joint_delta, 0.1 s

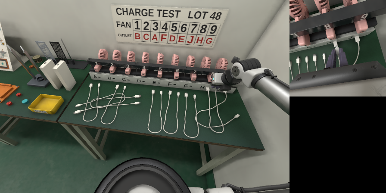R joints 96 102 -95 101 92 -53 18, 712 -386 873, 50 -10 -86, -19 -98 0, 11. Torso joints 549. Base. Camera 248 -3 1338, 66 -2 -75, -4 -100 0

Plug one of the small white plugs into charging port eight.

R488506504496504497507489 B500500500
